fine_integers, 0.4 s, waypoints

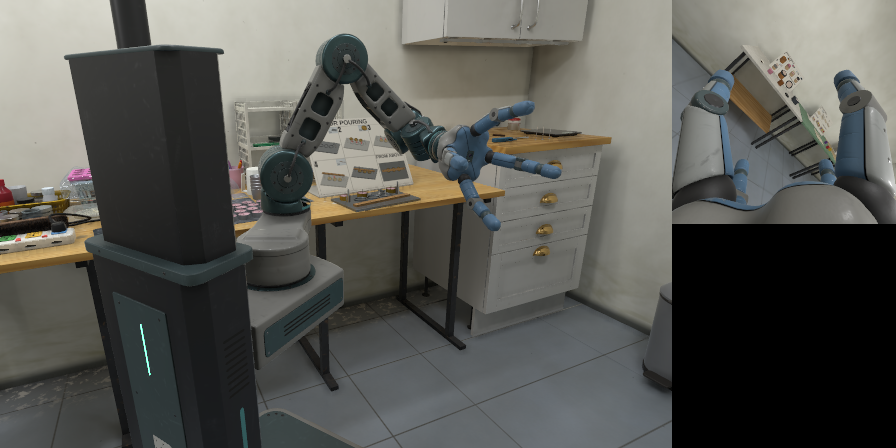R 200 -380 262, -60 -80 -7, -80 58 15, 160, tips 0 -93 158, 93 0 158, 0 93 158, -93 0 158. Base. Camera -509 -522 391, 79 53 -31, 55 -84 -2
20016,-37951,26154,8604,-14360,5916,16040,0,-9330,15754,9310,0,15763,0,9310,15763,-9310,0,15763,0,0,0

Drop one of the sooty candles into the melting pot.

19958,-37936,26110,8604,-14359,5922,16040,0,-9326,15756,9309,0,15763,0,9309,15763,-9309,0,15763,10723,866,1641
